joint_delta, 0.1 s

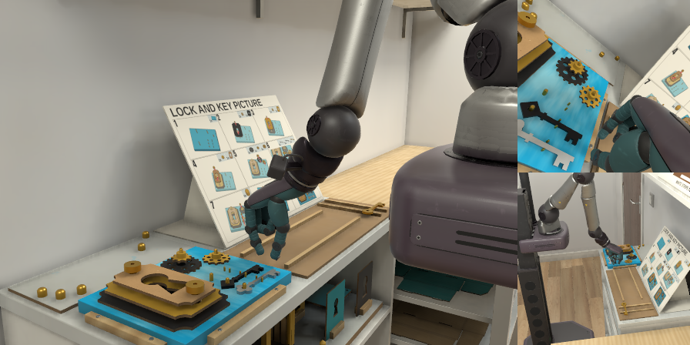R joints 40 49 23 134 7 -36 -32, 418 -76 44, 0 -3 -100, 100 -10 0, 6, tips 15 31 125, 15 62 126, 6 43 74, -10 40 66, -21 39 59. Torso joints 791. Base. Camera 7 582 346, 53 -82 -22, -84 -55 0

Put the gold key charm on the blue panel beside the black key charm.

R666509508449332597504501t500499500i500500500m499500501r500500500l500500500 B500500500
